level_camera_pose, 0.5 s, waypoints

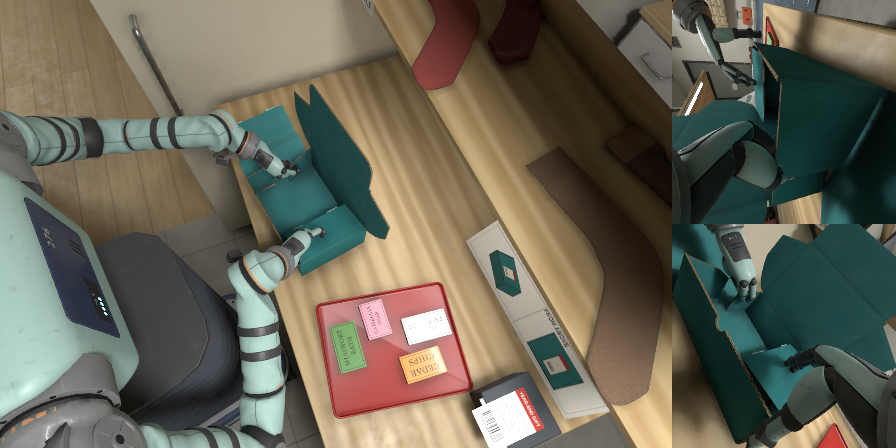R -54 831 296, 14 98 12, 62 -18 76, 81, tips 13 -11 103, 18 90 104, 3 91 105. L -90 854 519, 56 73 39, -63 8 77, 0, tips 9 -34 103, 18 -42 105, 5 -43 105. Base. Camera 912, 2 92 40, 100 -2 0
R487708324514598512562482576081t500500500i500500500m500500500 L478714380556573539437508577000t500500500i500500500m500500500 B500500500

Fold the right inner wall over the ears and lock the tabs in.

R489709322513598516531480593081t500502501i500498501m501492502 L478716380555574538437507577000t509466479i497524485m499512493
